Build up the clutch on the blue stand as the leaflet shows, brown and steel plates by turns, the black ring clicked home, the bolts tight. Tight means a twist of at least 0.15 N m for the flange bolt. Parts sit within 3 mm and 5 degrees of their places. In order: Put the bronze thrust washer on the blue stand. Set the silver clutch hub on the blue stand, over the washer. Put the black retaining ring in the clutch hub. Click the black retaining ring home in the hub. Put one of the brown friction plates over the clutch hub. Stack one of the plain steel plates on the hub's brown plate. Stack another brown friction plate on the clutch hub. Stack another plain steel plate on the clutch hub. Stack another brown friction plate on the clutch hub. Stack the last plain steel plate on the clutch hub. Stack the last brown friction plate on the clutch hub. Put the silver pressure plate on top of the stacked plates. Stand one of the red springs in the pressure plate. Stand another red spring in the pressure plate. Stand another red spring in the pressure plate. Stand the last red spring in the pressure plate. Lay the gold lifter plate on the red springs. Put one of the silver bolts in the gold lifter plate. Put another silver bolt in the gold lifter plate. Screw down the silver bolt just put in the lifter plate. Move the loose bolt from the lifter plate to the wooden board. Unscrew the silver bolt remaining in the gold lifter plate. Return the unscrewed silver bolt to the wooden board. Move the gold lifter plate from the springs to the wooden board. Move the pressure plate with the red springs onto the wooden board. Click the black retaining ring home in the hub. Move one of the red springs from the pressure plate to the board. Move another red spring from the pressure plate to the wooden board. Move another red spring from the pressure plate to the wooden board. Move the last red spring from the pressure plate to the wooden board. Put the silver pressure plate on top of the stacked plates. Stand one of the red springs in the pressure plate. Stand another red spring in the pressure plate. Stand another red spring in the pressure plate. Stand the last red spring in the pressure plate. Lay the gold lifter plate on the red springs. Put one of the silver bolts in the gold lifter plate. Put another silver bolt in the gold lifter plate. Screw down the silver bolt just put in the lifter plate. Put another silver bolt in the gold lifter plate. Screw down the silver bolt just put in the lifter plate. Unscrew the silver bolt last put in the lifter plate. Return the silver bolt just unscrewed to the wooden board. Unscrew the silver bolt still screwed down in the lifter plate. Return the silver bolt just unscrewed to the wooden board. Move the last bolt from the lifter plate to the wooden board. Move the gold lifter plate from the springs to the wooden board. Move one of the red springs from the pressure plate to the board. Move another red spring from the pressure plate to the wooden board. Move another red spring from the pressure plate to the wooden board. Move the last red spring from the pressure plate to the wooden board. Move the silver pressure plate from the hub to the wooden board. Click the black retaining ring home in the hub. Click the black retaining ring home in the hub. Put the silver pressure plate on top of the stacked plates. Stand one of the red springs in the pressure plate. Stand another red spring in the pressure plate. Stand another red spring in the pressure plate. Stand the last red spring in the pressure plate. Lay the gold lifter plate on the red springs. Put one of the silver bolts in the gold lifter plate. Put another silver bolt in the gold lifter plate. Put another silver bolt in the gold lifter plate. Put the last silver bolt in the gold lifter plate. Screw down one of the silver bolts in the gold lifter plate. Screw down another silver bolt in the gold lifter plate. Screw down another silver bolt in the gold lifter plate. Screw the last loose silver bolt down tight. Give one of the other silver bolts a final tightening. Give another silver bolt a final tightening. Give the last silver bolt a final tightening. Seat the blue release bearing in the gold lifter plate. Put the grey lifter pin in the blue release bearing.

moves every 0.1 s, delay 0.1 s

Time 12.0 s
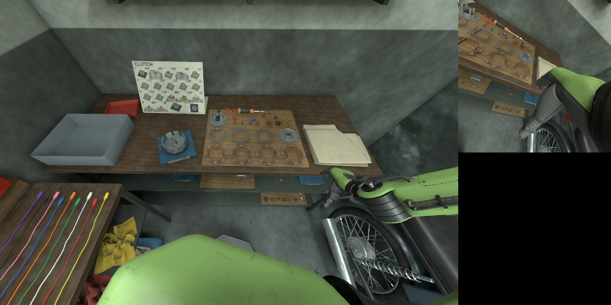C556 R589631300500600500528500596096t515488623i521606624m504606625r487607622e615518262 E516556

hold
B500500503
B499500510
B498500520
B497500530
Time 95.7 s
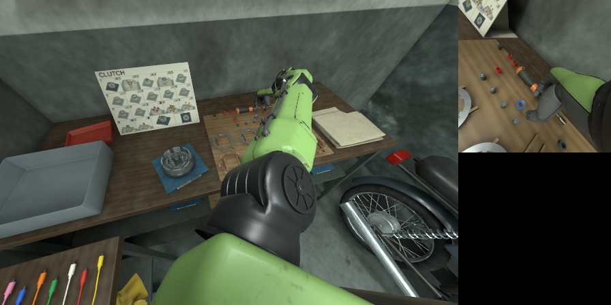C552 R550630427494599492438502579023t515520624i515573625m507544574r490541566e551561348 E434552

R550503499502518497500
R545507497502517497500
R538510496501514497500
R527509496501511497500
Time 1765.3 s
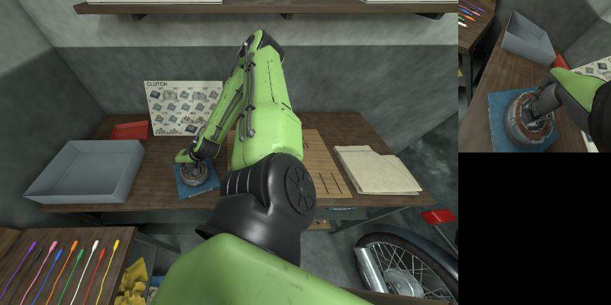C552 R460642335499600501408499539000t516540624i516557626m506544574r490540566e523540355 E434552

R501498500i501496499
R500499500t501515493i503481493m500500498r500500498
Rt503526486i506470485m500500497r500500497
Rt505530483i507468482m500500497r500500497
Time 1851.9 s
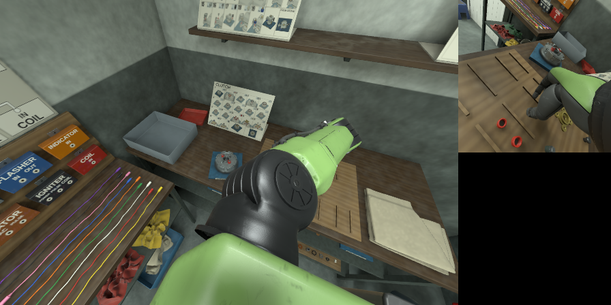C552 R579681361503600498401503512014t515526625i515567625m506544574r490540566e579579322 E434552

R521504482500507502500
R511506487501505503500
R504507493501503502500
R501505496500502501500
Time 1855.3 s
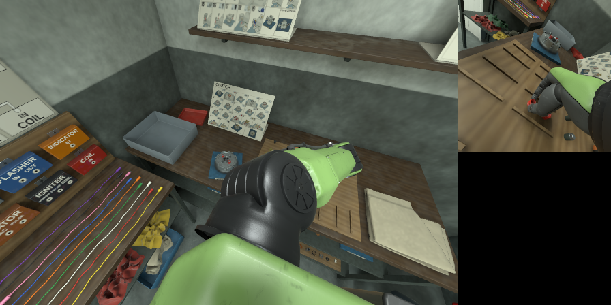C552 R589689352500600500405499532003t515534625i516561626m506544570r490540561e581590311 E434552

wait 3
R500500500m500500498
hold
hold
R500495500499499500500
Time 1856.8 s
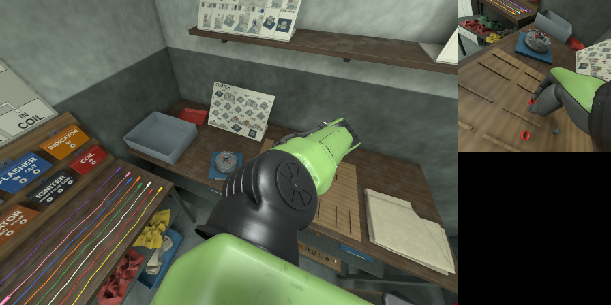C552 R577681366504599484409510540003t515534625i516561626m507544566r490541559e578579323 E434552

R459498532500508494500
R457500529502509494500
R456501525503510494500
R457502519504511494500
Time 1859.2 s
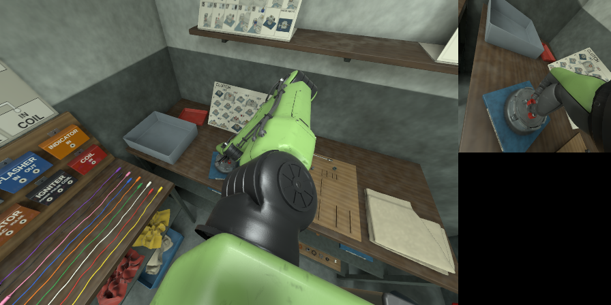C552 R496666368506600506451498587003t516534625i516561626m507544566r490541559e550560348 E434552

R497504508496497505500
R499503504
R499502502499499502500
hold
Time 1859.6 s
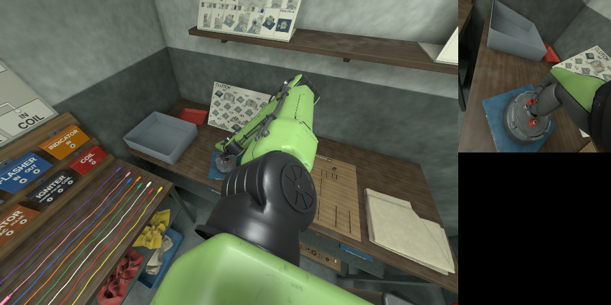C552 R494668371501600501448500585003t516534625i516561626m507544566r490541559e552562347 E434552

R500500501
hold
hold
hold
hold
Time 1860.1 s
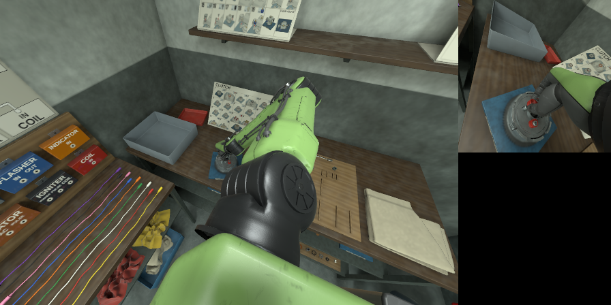C552 R494668372500600500448499585003t516534625i516561626m507544566r490541559e553563347 E434552

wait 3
R500498499
R500496499
R500496500
hold
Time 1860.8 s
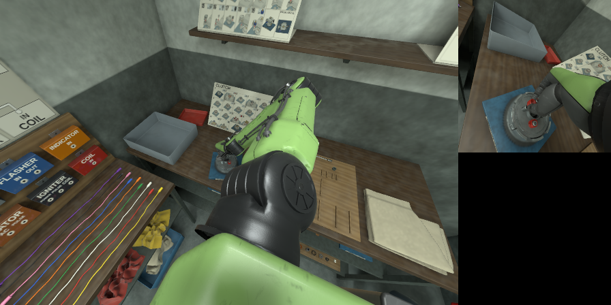C552 R494668371500600500448499585003t516534625i516561626m507544566r490541559e553563346 E434552

hold
hold
R501501499500498500500
R501503497500496500500
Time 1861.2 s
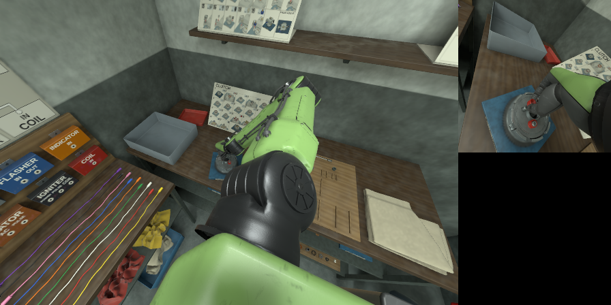C552 R494668372500600500447500585003t516534625i516561626m507544566r490541559e553563347 E434552

R501504497500495500500
R501504498500496500500
R500503499
R500502499500499500500
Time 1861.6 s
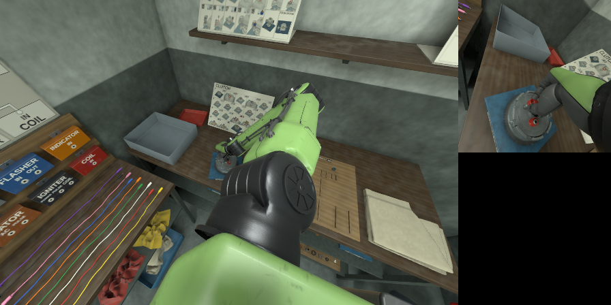C552 R494670371500600500442500582003t516534625i516561626m507544566r490541559e556566344 E434552

hold
hold
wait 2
Re498499502
R499501500e498500502
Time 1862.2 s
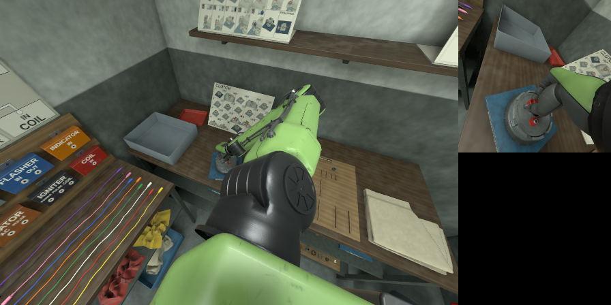C552 R494671371500600500442499581003t516534625i516561626m507544566r490541559e557567344 E434552

R499502500e499502501
R500503500e499503500
R500504500e500503500
R500504500e500504500
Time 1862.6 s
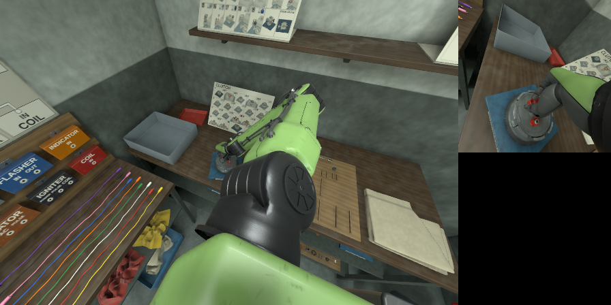C552 R494670371500600500442500581003t516534625i516561626m507544566r490541559e557566344 E434552

R500504500e500504500
R500504500e500504500
R500505499e500505500
R500505499e500504500
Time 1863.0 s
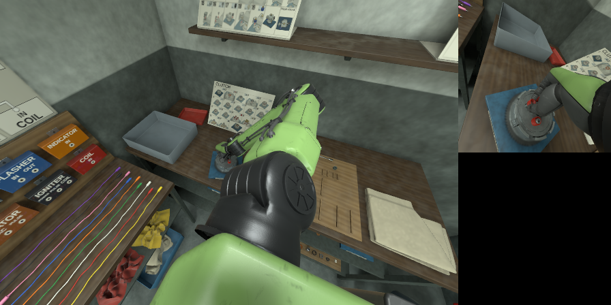C552 R494670371500600500442500581003t516534625i516561626m507544566r490541559e557566344 E434552

R500504500e499504500
R500503500e499503500
R500503500e500503500
R500503499e500503500
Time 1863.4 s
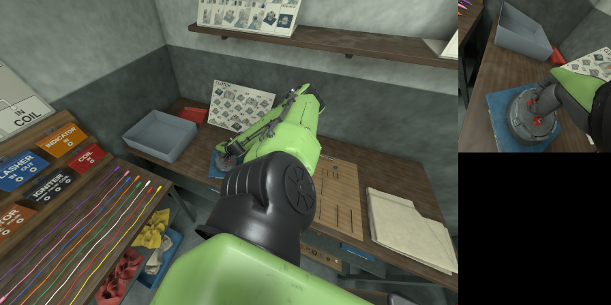C552 R494670371500600500442500581003t516534625i516561626m507544566r490541559e557566344 E434552

R500502500e500502500
R500501500e500501500
Re500501500
hold
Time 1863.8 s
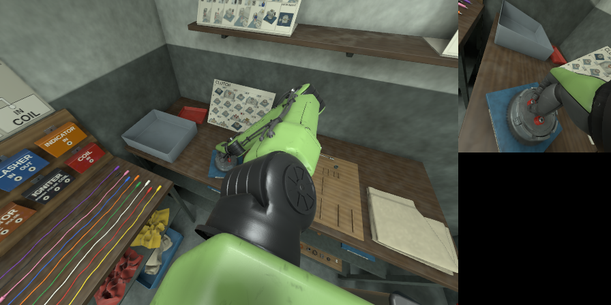C552 R494670371500600500442500581003t516534625i516561626m507544566r490541559e557566344 E434552

hold
Rt501504499i500496499
Rt500501500i500499500
Rt500499500i500501500
Rt500497500i500503500
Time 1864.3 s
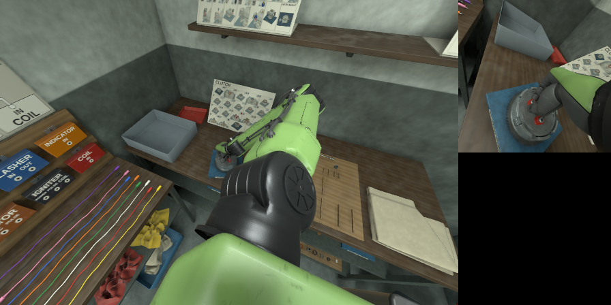C552 R494670371500600500442500581005t516533625i516562626m507544566r490541559e557566344 E434552

Rt500496500i500504500
Rt500493500i500505500m500500502r500500501
Rt500495500i500502500r500499504
Rm500500502r500499505
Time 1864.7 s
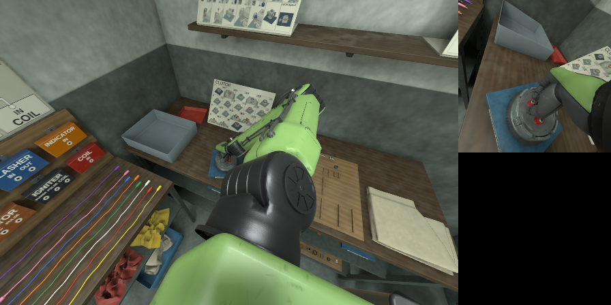C552 R494670371500600500442500581012t516528625i516567626m507544567r490541560e557567344 E434552

Rt499500499m500500502r500499505
Ri499499499m500500502
Rm500500502
Rm500500502
Rm500500502
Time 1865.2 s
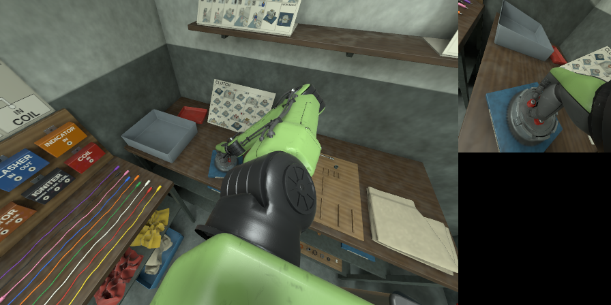C552 R494670371500600500442500581013t515527624i515566625m507544570r490540565e557567344 E434552

Rm500500502
Rm500500502
R499498499m499500502
R499492499m499500502e499492501
R500484500500499500500m500500502e501485500
R501480500e502480499
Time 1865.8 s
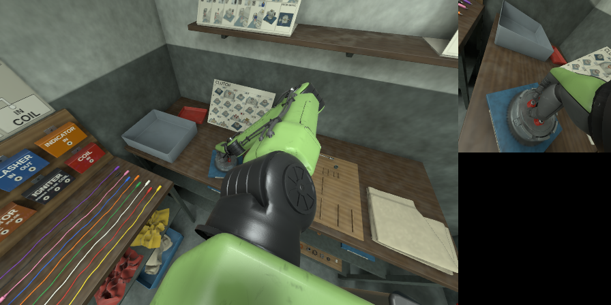C552 R494670370500600500442500581013t515527624i515566625m506544573r490540565e556566344 E434552

R501482499m500500501e501482499
R501489499e501489500
R500496500
hold
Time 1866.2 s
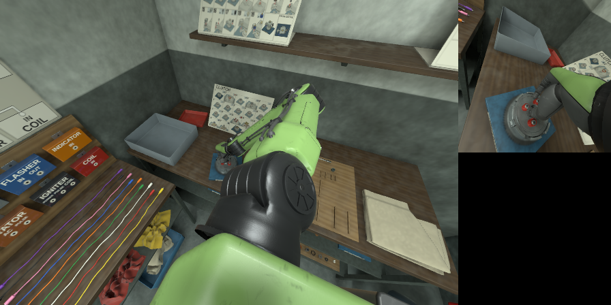C552 R494670371500600500441500581013t515527624i515566625m506543574r490540565e557566344 E434552

hold
hold
hold
B500500495
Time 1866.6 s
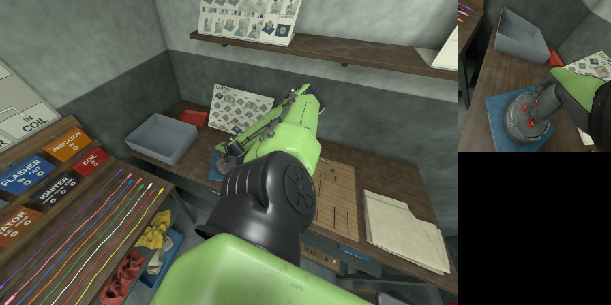C552 R494670371500600500441500581013t515527624i515566625m506543574r490540565e557566344 E434552

B500500481
B500500463
R502500500 B500500450
B500500449
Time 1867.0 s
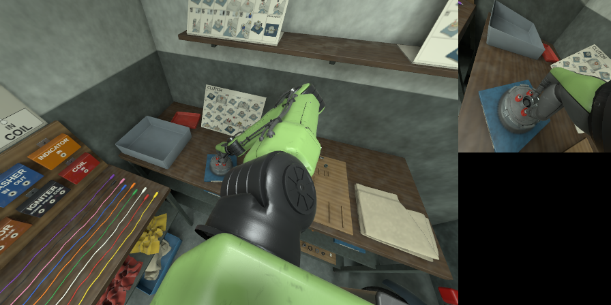C552 R494670370500600500441500581013t515527624i515566625m506543574r490540565e555566345 E434552

B500500459
B500500477
hold
R497499500
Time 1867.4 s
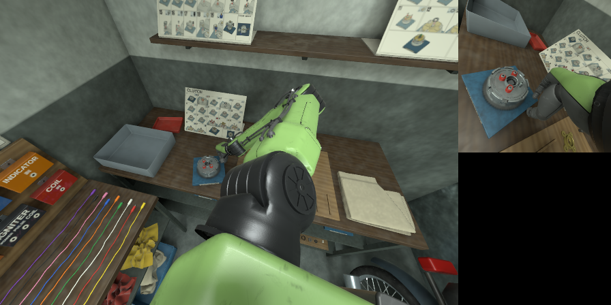C552 R494671371500600500441500581013t515527624i515566625m506543574r490540565e556566344 E434552

hold
hold
R501500499
hold
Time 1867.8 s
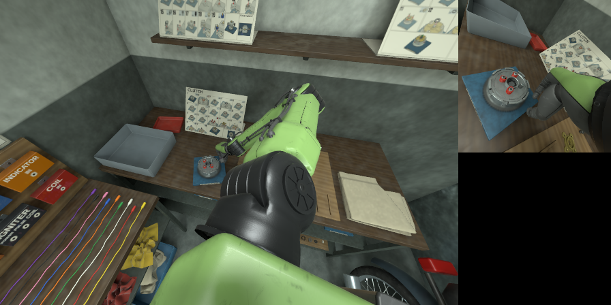C552 R494670371500600500441500581013t515527624i515566625m506543574r490540565e557566344 E434552

hold
R501501500t500499500i500501500
R508507504499498499500
R517513509499496499500
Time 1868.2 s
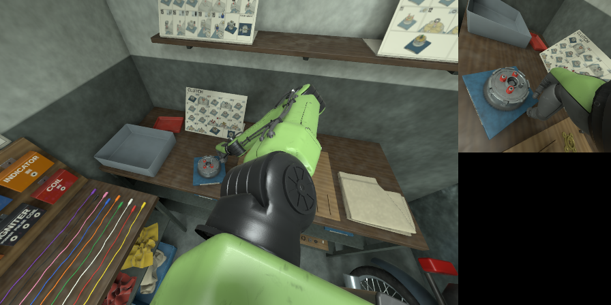C552 R495671371500600500441500580013t515527624i515567625m506543574r490540565e557567344 E434552

R527519513498494499500
R534521515498493499500
R539521515498492500500
R543519514498492500500
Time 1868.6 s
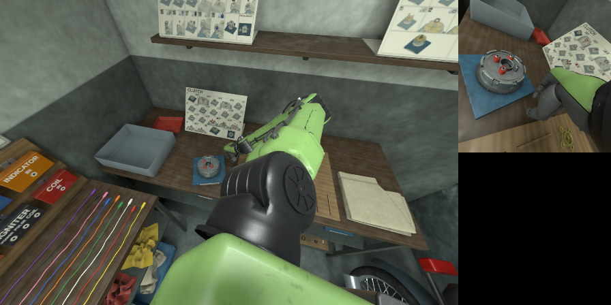C552 R507679376502600497433503574014t515526624i515567625m506543574r490540565e562571340 E434552

R546516512498492500500
R547513509499492500500
R548509507499492501500
R549504505499492501500
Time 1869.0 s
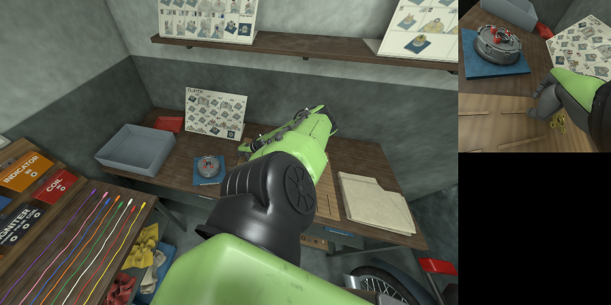C552 R527686381502600495425504565014t515526624i515567625m506543574r490540565e567577334 E434552

R550500503498492501500
R550497500498493501500
R549495496499493501500
R548495492500494501500
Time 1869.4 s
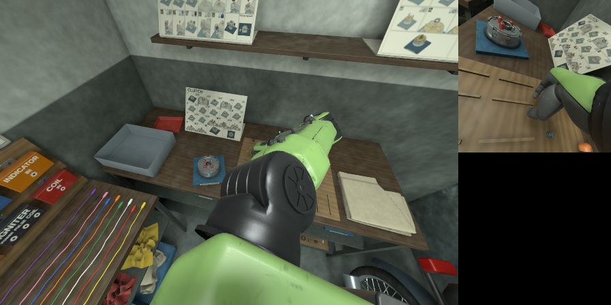C552 R549685382500600493417504556014t515526624i515567625m506543574r490540565e570580330 E434552

R542499488501495501500
R535503486502497500500
R524507487503498500500
R514509489503499500500
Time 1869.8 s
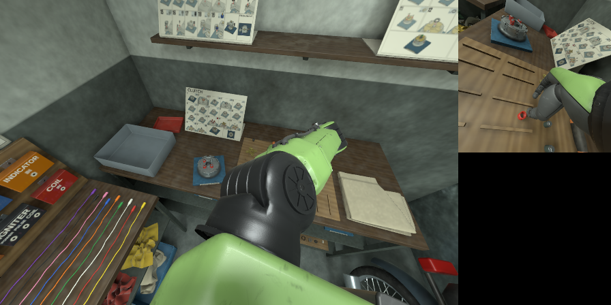C552 R566686377500600495414502551014t515526624i515567625m506543574r490540565e573584325 E434552

R507508493
R504505496501500499500
R502502498501500500500
hold
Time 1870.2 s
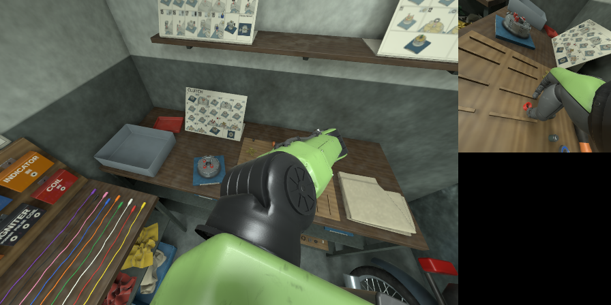C552 R569689374500600498414501550014t515526624i515567625m506543574r490540565e574587322 E434552

hold
R499500500
hold
hold
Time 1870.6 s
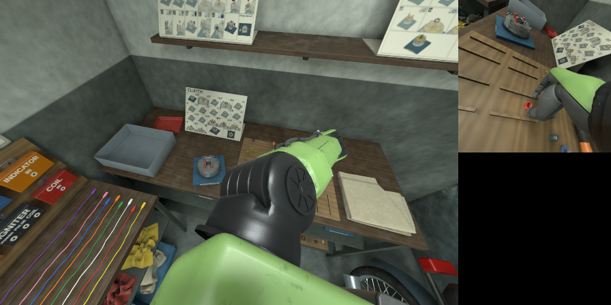C552 R569689374499600498414500550014t515526624i515567625m506543574r490540565e574587321 E434552

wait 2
R500504500500502499500
R500509499501505499500
R500510499501505500500
R500508500501504500500
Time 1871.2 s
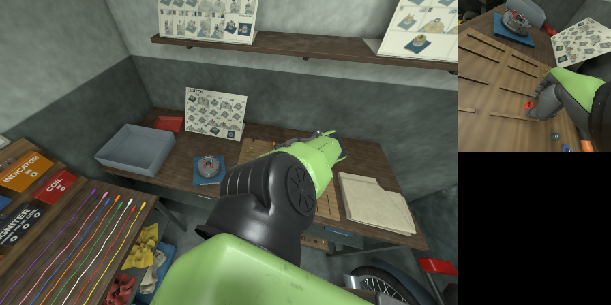C552 R569691374500600499415501553014t515526624i515567625m506543574r490540565e574589321 E434552

R500506500501503500500
R500504500501503500500
hold
hold
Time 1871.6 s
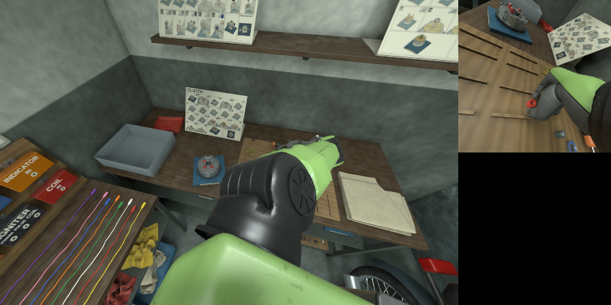C552 R569693374500600500418500558014t515526624i515567625m506543574r490540565e574591319 E434552

Rt500504500i500497500
Rt500505500i500496500
hold
Rt500504500i500496500
Rt500504500i500496500
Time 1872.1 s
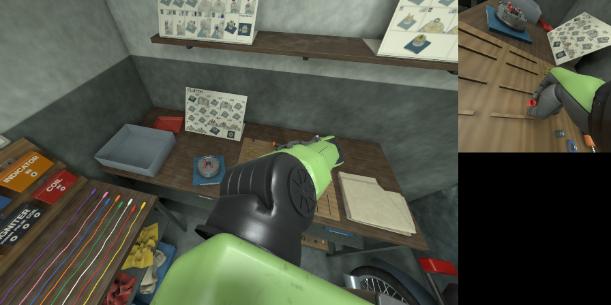C552 R569694374500600500419500558008t515530624i515564625m506543574r490540565e574591319 E434552

Rt500504500i500496500
Rt500501500i500499500
Rt501505498i501495498m500500498r500500499
Rm500500497r500500497
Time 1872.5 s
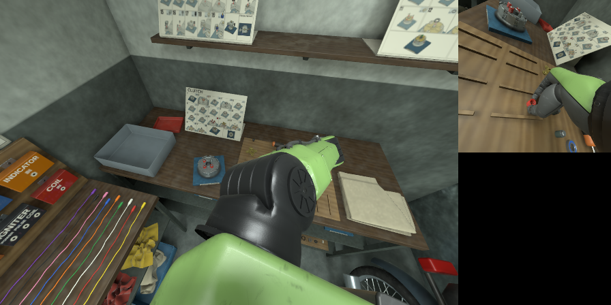C552 R569694374500600500419500558005t515532625i515562626m506543574r490540565e574591319 E434552

Rt501507498i501493498m500500497
Ri501494499m500500497r500500497
R500500499500500500500t500506499m500500497r500500497
Rm500500497
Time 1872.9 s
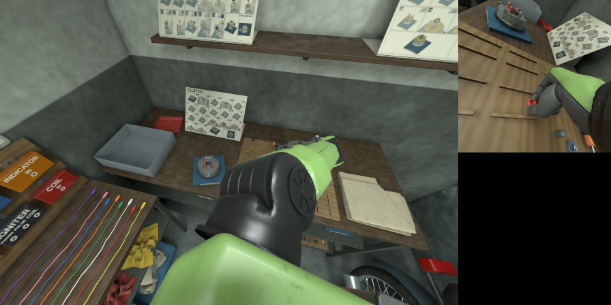C552 R569694374500600500419500558004t515533624i516561625m506544571r490540562e574591319 E434552

hold
Rm500500497r500501499
R500497500499499500500
R500492500498497500500
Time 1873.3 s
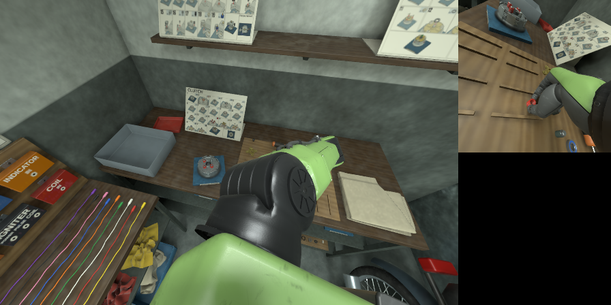C552 R569694374500600500419500558004t515533624i516561625m506544568r490540560e574591319 E434552

R496486503497496500500
R488483506495497500500
R476484510495498500500
R462489512496499500500
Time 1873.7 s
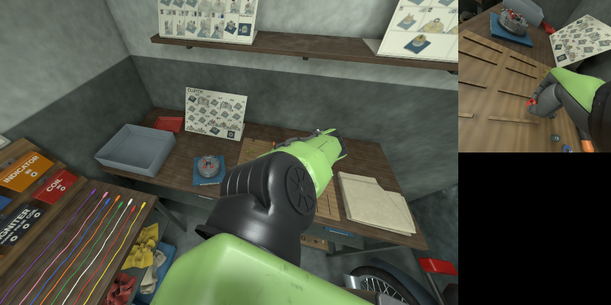C552 R567688376500600495416502554004t515533624i516561625m506544566r490541560e574586323 E434552

R452494512
R449497509500500500500
R448498507502501499500
R448497505
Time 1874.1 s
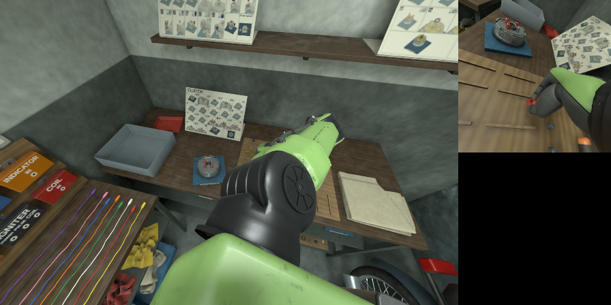C552 R548685380500600492416505553004t515533624i516561625m506544566r490541560e571579330 E434552

R448494503502502500500
R449491501502502500500
R449488499502502500500
R450485498502503500500
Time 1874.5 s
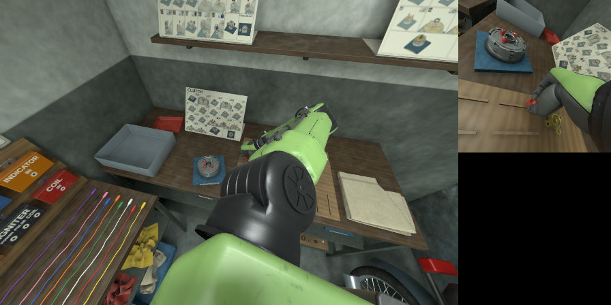C552 R526683382501600495417504556004t515533624i516561625m506544566r490541560e566575336 E434552

R451482496501503500500
R452480495501503500500
R454478494502503501500
R455476493502502501500
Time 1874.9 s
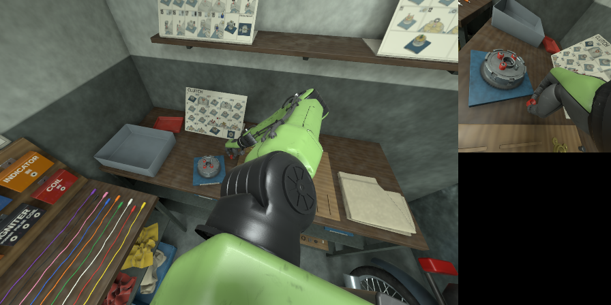C552 R505675380502600497420503559004t515533624i516561625m506544566r490541560e558568343 E434552

R457475493501502501500
R461477493501502501500
R469481494501502501500
R478485495
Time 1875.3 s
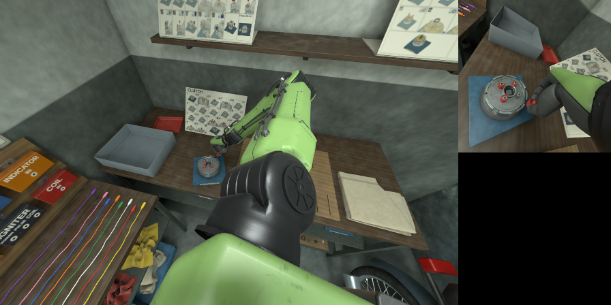C552 R486665378500600499422501562004t515533624i516561625m506544566r490541560e548559350 E434552

R485490497501501500500
R491493498
R495497499
R498498500
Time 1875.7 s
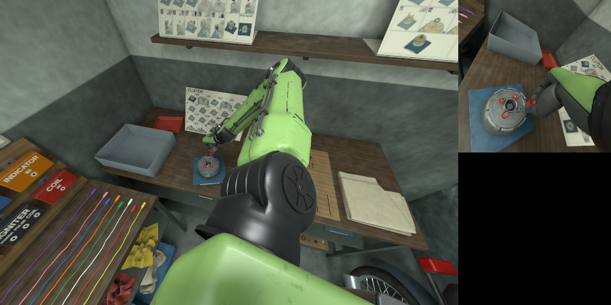C552 R479661376500600500423500564004t515533624i516561625m506544566r490541560e541554352 E434552

hold
hold
hold
R500503500
R500509500e499509500
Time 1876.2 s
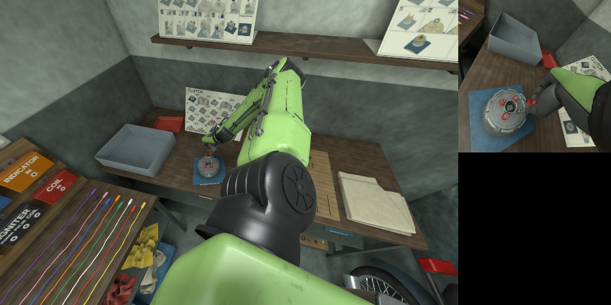C552 R478660376500600500423500564004t515533624i516561625m506544566r490541560e540553352 E434552

R500517500e499516500
R499523500e499520500
R499524500e499522500
R499521500e499521500
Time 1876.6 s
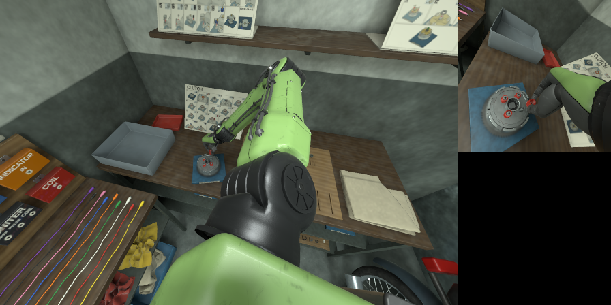C552 R478660376500600500423500564004t515533624i516561625m506544566r490541560e541553352 E434552

R499514500e500514500
hold
hold
hold
